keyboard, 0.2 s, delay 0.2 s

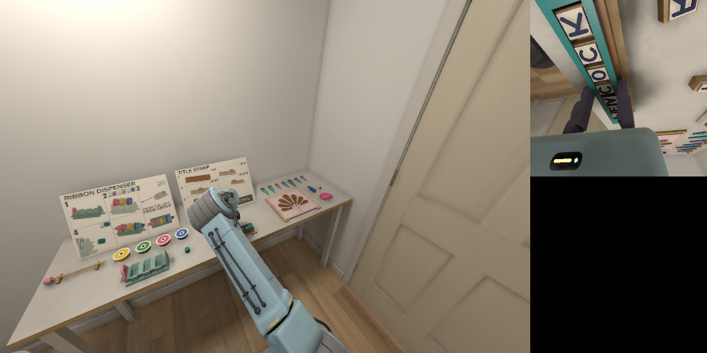R -167 690 652, 1 100 1, -47 0 88, 35. Camera 730, 0 50 86, 100 0 0

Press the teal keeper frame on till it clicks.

> a1 r4 w1 z15
